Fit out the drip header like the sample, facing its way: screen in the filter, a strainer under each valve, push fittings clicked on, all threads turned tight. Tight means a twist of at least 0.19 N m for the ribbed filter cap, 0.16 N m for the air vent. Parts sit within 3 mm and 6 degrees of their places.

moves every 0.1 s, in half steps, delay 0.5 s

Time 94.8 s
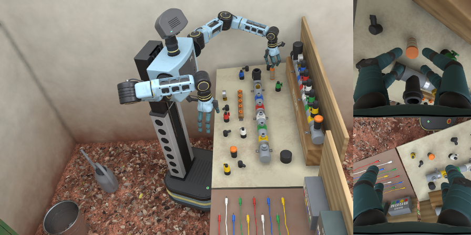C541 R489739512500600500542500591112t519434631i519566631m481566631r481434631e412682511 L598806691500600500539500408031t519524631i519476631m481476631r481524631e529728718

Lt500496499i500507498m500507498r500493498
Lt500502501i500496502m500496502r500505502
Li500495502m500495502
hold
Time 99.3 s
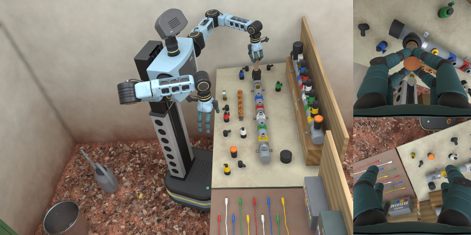C541 R489739512500600500542500591112t519434631i519566631m481566631r481434631e412683511 L570784678500600499536500407000t519508629i519492629m481492629r481507630e513727729

L496534500
hold
hold
hold
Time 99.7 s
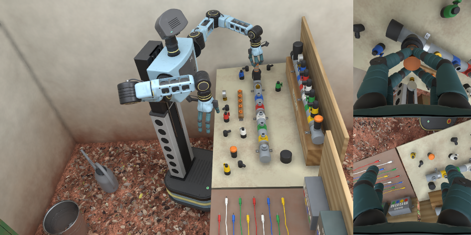C541 R489739512500600500542500591112t519434631i519566631m481566631r481434631e412683511 L570792678499600499536499407000t519508629i519492629m481492629r481507630e513727729

hold
L498502500t499496498i500509496m500509496r500490495
L498504500t499505500i500499499m500499499r500501498
Lt499514502i500487502m500487502r500513501
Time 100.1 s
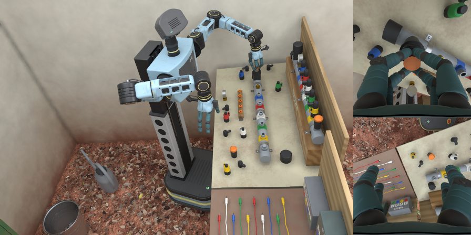C541 R489739512500600500542500591112t519434631i519566631m481566631r481434631e412683511 L570798678500600499536499407000t519508629i519492629m481492629r481507630e514728728

Lt500516502i500483502m500483502r500517501
Lt500515502i500483502m500482502r500518502
L498496500t500507501i500491501m500491501r500510501
L498476500t500502500i500497500r500503500
L498452500
L494416499500494498500
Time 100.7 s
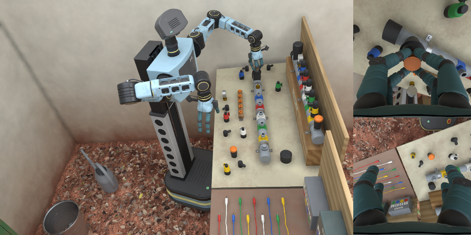C541 R489739512500600500542500591112t519434631i519566631m481566631r481434631e412683511 L570798678500600499536499407007t519513630i519489629m481490629r481510629e514728728

L487396493500482498500
L460414476500456500500
L432452457502430502500
L414508442502418502500
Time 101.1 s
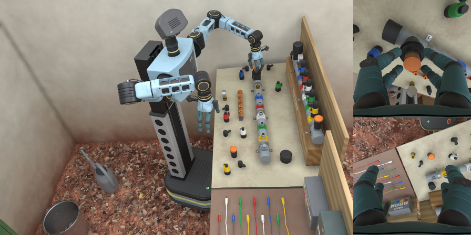C541 R489739512500600500542500591112t519434631i519566631m481566631r481434631e412683511 L570798678500600499536499407035t519526632i519475631m481475631r481526631e514728729

L406554438502416502500
L408586438500420500500
L412604442498424500500
L417612447498428500500
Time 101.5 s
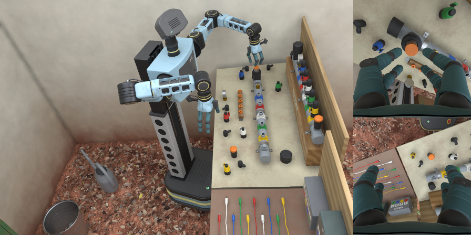C541 R489739512500600500542500591112t519434631i519566631m481566631r481434631e412683511 L568785677501600499544499410034t519525631i519475631m481474631r481525631e511727730

L423616451498432502500
L436608459498438502500
L451596469498446500500
L468564480498462500500
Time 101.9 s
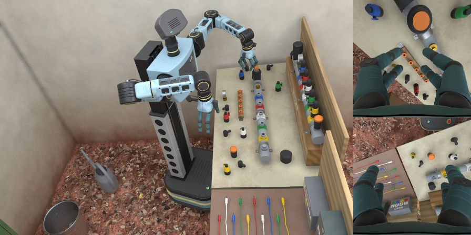C541 R489739512500600500542500591112t519434631i519566631m481566631r481434631e412683511 L555789668501600501578500438034t519525631i519475631m481474631r481525631e511727730

hold
L492512497
hold
hold
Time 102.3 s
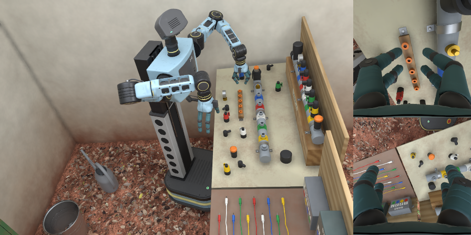C541 R489739512500600500542500591112t519434631i519566631m481566631r481434631e412683511 L543808660500600501596500472034t519525631i519475631m481474631r481525631e516729727

hold
hold
hold
hold
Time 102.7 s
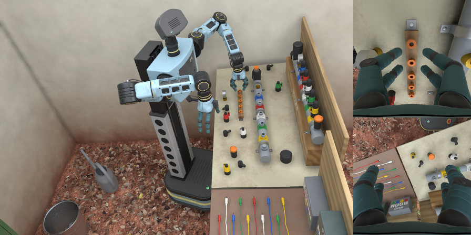C541 R489739512500600500542500591112t519434631i519566631m481566631r481434631e412683511 L539816657500600500599500488034t519525631i519475631m481474631r481525631e520731725

L500500502
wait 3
L498512502t500497499i500503499m500504499r500497499
L496526502502500500500t500494498i500508498m500509497r500492498
L496540502t500498500i500502500m500503499r500498500
L496546502t500496500i500506499m500506499r500494499
L498542500t500500501i500501501m500500501r500500501
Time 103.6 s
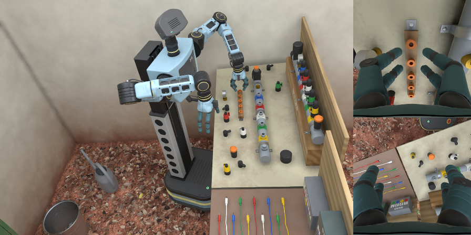C541 R489739512500600500542500591112t519434631i519566631m481566631r481434631e412683511 L539816657500600500599500488034t519525631i519475631m481474631r481525631e520731725

L498536502t500501500i500498501m500498501r500502501
Li500497501r500503501
hold
hold
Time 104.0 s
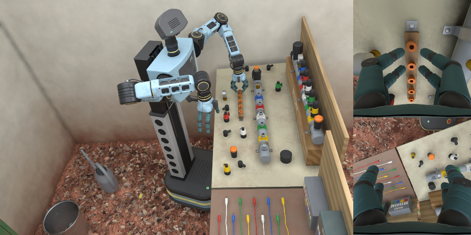C541 R489739512500600500542500591112t519434631i519566631m481566631r481434631e412683511 L539820657500600501599500488026t519522630i519479630m481480630r481521630e521732724

L498500500
L498500500
hold
Lt500498501i500502500
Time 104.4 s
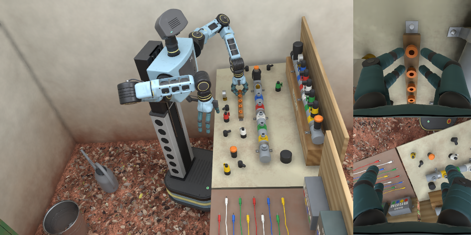C541 R489739512500600500542500591112t519434631i519566631m481566631r481434631e412683511 L539826657500600501599500488027t519522631i519479631m481479631r481521631e524733722

hold
Lt500498501
Lt500498501i500502500
Lt500497500
Lt500496500
Lt500496500i500502500
Lt500496500
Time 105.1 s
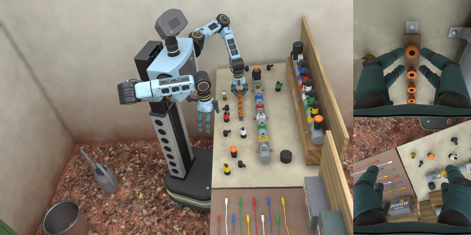C541 R489739512500600500542500591112t519434631i519566631m481566631r481434631e412683511 L539826657500600501599500488024t519521632i519480631m481478631r481522631e524734722

Lt500496499
Lt500495499i500502500
hold
hold
L498480500i500504499
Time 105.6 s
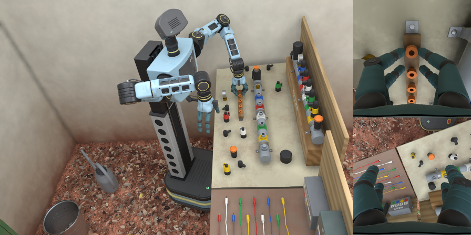C541 R489739512500600500542500591112t519434631i519566631m481566631r481434631e412683511 L539826657500600501599500488019t519517632i519481631m481478631r481522631e524734722

L500458498
L516430480500498500500
L535410455500496500500
L560404428500494500500
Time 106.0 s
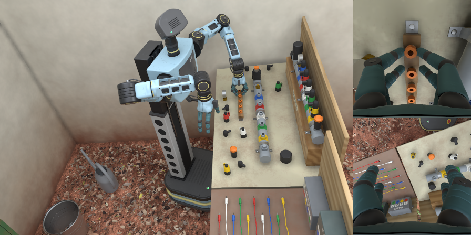C541 R489739512500600500542500591112t519434631i519566631m481566631r481434631e412683511 L539826657500600501599500488018t519514632i519480632m481478631r481522631e524734722

L577408406
L588418391500494500500e588492413
L593430385e590488397
L586452393500494500500
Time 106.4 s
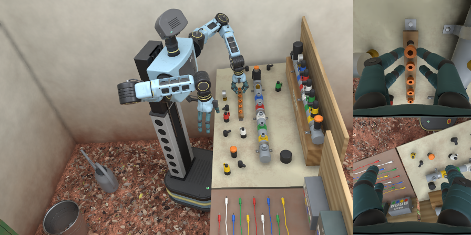C541 R489739512500600500542500591112t519434631i519566631m481566631r481434631e412683511 L540819656500600501599500488018t519514632i519480632m481478631r481522631e522732723

L572476407
L547490439
L526498467498498498500
hold
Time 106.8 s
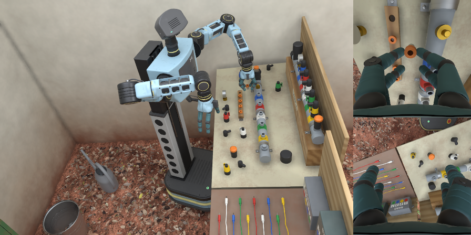C541 R489739512500600500542500591112t519434631i519566631m481566631r481434631e412683511 L552805641500600501600500492018t519514632i519480632m481478631r481522631e532732715

hold
L498500502
hold
hold
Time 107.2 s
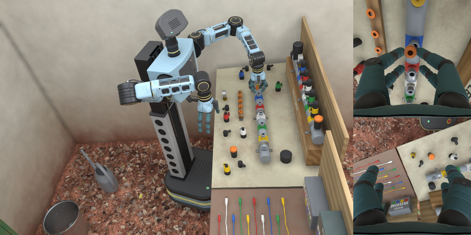C541 R489739512500600500542500591112t519434631i519566631m481566631r481434631e412683511 L564801627499600502600501494018t519514632i519480632m481478631r481522631e543731700

hold
hold
L498500504
hold
hold
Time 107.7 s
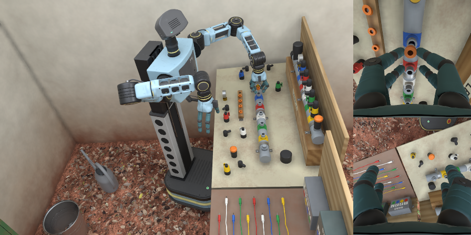C541 R489739512500600500542500591112t519434631i519566631m481566631r481434631e412683511 L564801627500600501600500494018t519514632i519480632m481478631r481522631e544731698

hold
L500502500498500504500
L502504500495500506500
L504508500495500508500
L504514502495500508500
L502522502
L500528502498500504500
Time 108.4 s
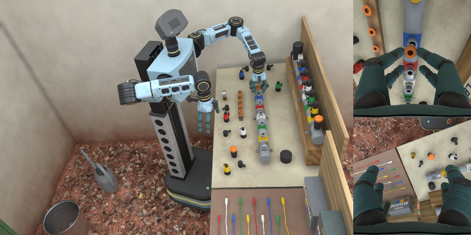C541 R489739512500600500542500591112t519434631i519566631m481566631r481434631e412683511 L564801627500600501600500494018t519514632i519480632m481478631r481522631e544731699

L498532500
L498532500
L498524500
hold
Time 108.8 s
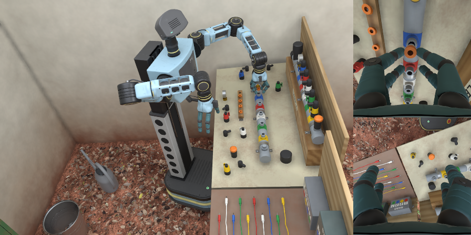C541 R489739512500600500542500591112t519434631i519566631m481566631r481434631e412683511 L565802627497600499600503494018t519514632i519480632m481478631r481522631e544731699

hold
hold
L498500502
hold
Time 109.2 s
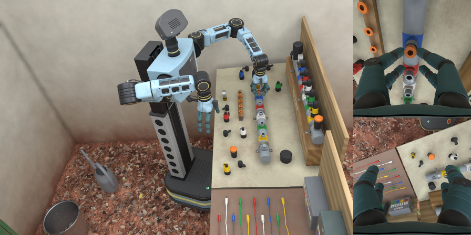C541 R489739512500600500542500591112t519434631i519566631m481566631r481434631e412683511 L565807627495600498600505494018t519514632i519480632m481478631r481522631e544733698

Lt500499500i500502500
L498502502t500500501i500500499
Lt500502500i500498500m500498500r500502500
Lt500504499i500496500m500495500r500505500
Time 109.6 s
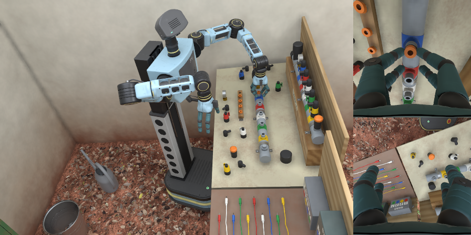C541 R489739512500600500542500591112t519434631i519566631m481566631r481434631e412683511 L565809627495600498600505494018t519514632i519480632m481478631r481522631e544734698

Lt500513499i500492500m500492500r500508500
Lt500510499i500496499m500496500r500504500
L500486500m500501500r500499500
L500462500t500501499
L487442509i500501500
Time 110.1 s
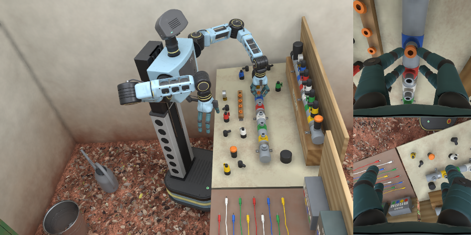C541 R489739512500600500542500591112t519434631i519566631m481566631r481434631e412683511 L565809627495600498600505494020t519515633i519479632m481478631r481522631e544734698

L463432522500502498500
L433452541502504496500
L409490559502506496500
L392530571502506496500e451500567
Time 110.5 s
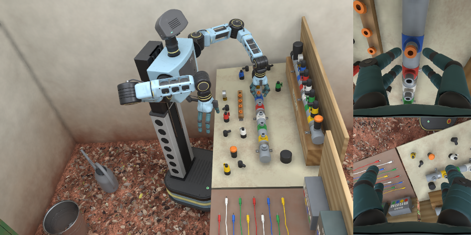C541 R489739512500600500542500591112t519434631i519566631m481566631r481434631e412683511 L565809627495600498600505494035t519526631i519474631m481473631r481527631e544734698

L383560574502506496500
L392574567502506496500
L410580555502506496500
L436566537
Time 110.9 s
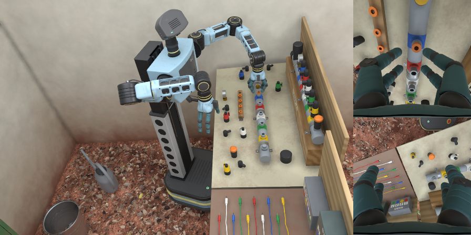C541 R489739512500600500542500591112t519434631i519566631m481566631r481434631e412683511 L561800629496600498600504493034t519526631i519475631m481475631r481525631e541731703

L461542522
hold
hold
hold
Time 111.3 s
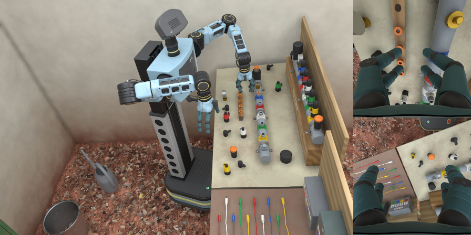C541 R489739512500600500542500591112t519434631i519566631m481566631r481434631e412683511 L544807640499600499600501490034t519526631i519475631m481475631r481525631e533732714

hold
L502514500t500497500i500503500m500503500r500497500
L506528499502502500500i500505499m500505499r500495499
L506542499i500503500m500502500r500497500
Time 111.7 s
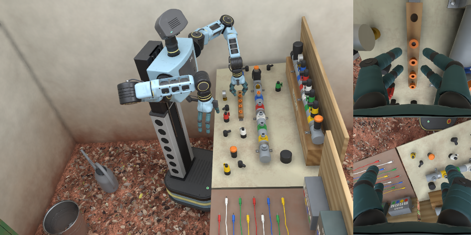C541 R489739512500600500542500591112t519434631i519566631m481566631r481434631e412683511 L536816645500600500599500488034t519526631i519475631m481475631r481525631e530734716

L504548498t500498500i500505499m500504499r500496499
L502546500500500500500t500501500i500499500m500499500r500501500
L500536502t500497499i500505499m500504499r500496499
L498522502t500500501i500498501m500499501r500501501
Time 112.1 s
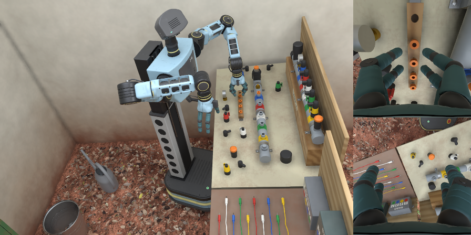C541 R489739512500600500542500591112t519434631i519566631m481566631r481434631e412683511 L536817645500600500599500488032t519524631i519476631m481476631r481524631e530734716

Lt500500501
hold
hold
hold
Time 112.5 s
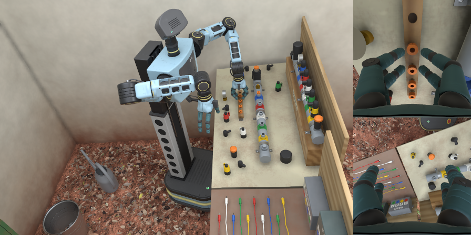C541 R489739512500600500542500591112t519434631i519566631m481566631r481434631e412683511 L537824645500600501599501488027t519523631i519479631m481479630r481521630e532737714

Lt500498501i500502500
hold
Lt500497501
Lt500496500i500502500
Lt500495499i500502500
Lt500495499i500502500
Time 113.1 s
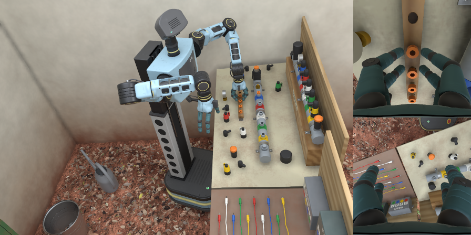C541 R489739512500600500542500591112t519434631i519566631m481566631r481434631e412683511 L537826645500600501599500488028t519522631i519478631m481478631r481522631e533738713

Lt500495499i500503500
hold
Lt500496500
hold
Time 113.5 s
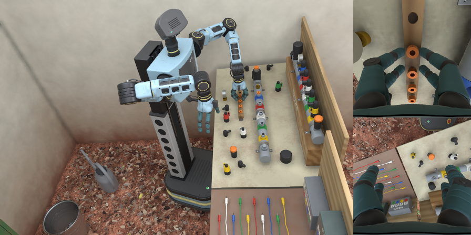C541 R489739512500600500542500591112t519434631i519566631m481566631r481434631e412683511 L537826645500600501599500488022t519518632i519481631m481478631r481522631e532738713

L498500500
Lt500497499
hold
hold
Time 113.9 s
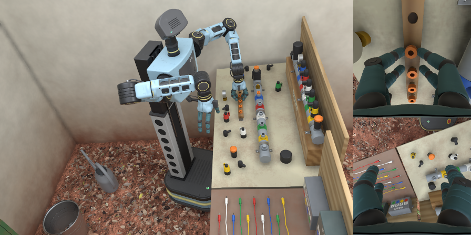C541 R489739512500600500542500591112t519434631i519566631m481566631r481434631e412683511 L537826645500600501599500488018t519515632i519481632m481478631r481522631e532738713

L498484502
L500464498
L510438483500498500500
L522422460e520480484
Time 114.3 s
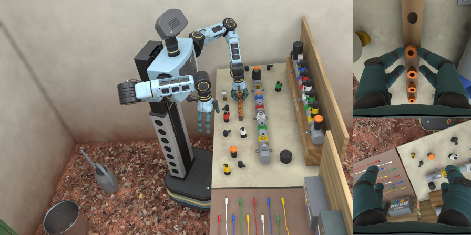C541 R489739512500600500542500591112t519434631i519566631m481566631r481434631e412683511 L537826645500600501599500488018t519515632i519481632m481478631r481522631e533738713

L539418432500496500500e541482456
L554420409e558480428
L564426394500496500500
L569434385500496500500
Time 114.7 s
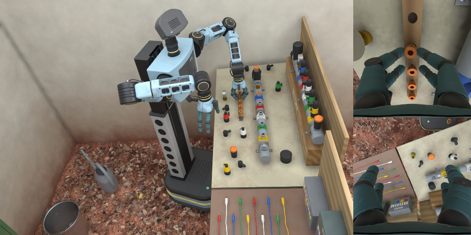C541 R489739512500600500542500591112t519434631i519566631m481566631r481434631e412683511 L537823645500600500599500488018t519515632i519480632m481478631r481522631e532737714

L571440381
L571450381498496500500
L564470392498496500500
L552490409498496498500
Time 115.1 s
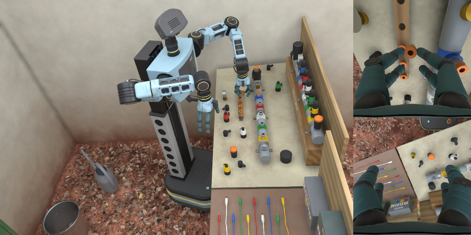C541 R489739512500600500542500591112t519434631i519566631m481566631r481434631e412683511 L544811634500600501599500490018t519515632i519480632m481478631r481522631e537734708

L534500441498496498500
L517504470
L507502491
hold
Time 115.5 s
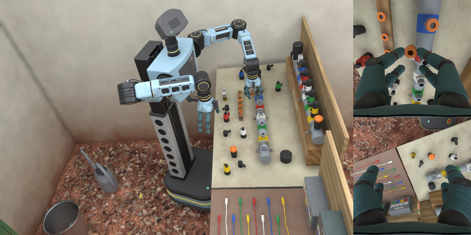C541 R489739512500600500542500591112t519434631i519566631m481566631r481434631e412683511 L556802615499600501600501492018t519515632i519480632m481478631r481522631e547732692

hold
hold
hold
L502502502500500504500
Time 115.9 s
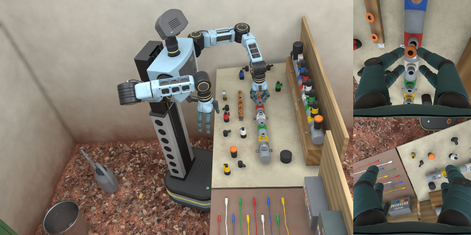C541 R489739511500600500542500591112t519434631i519566631m481566631r481434631e412683511 L561801605499600501600501494018t519515632i519480632m481478631r481522631e550733680

L504504504497500510500
L506508505497500514500
L506514505495500513500
L504518504497500510500
L502520502
